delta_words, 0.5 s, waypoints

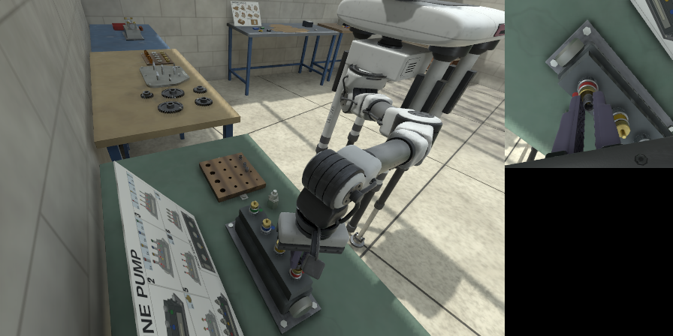R 128 436 244, 0 100 0, -100 0 3, 11. Base. Camera 596, 5 64 77, 100 -8 0

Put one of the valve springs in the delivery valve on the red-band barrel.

R down 2 open 14
